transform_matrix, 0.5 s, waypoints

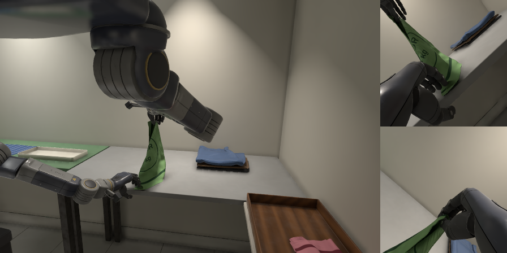R 698 29 1053, 45 15 -88, 83 29 47, 0, tips 15 51 119, 19 58 126, 3 55 124, -12 51 122, -27 52 109. L 506 43 788, 60 -13 -79, -76 22 -61, 42, tips 15 -18 124, 21 -75 125, 4 -75 125, -13 -76 122, -28 -78 109. Base. Camera -263 -401 1259, 95 24 -21, 25 -97 2
right matrix: -0.326 0.833 0.447 0.698 0.945 0.288 0.153 0.029 -0.001 0.472 -0.881 1.053; gripper: 0.000; thumb: 0.015 0.051 0.119; index: 0.019 0.058 0.126; middle: 0.003 0.055 0.124; ring: -0.012 0.051 0.122; little: -0.027 0.052 0.109
left matrix: -0.249 -0.759 0.602 0.506 -0.968 0.215 -0.130 0.043 -0.031 -0.615 -0.788 0.788; gripper: 0.042; thumb: 0.015 -0.018 0.124; index: 0.021 -0.075 0.125; middle: 0.004 -0.075 0.125; ring: -0.013 -0.076 0.122; little: -0.028 -0.078 0.109
base: 0.000 0.000 0.000

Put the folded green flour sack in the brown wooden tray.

right matrix: -0.327 0.833 0.447 0.698 0.945 0.289 0.153 0.030 -0.002 0.472 -0.881 1.053; thumb: 0.019 0.072 0.107; index: 0.020 0.036 0.116; middle: 0.004 0.047 0.121
left matrix: -0.229 -0.763 0.605 0.513 -0.973 0.201 -0.115 0.045 -0.034 -0.615 -0.788 0.782; little: -0.027 -0.078 0.109
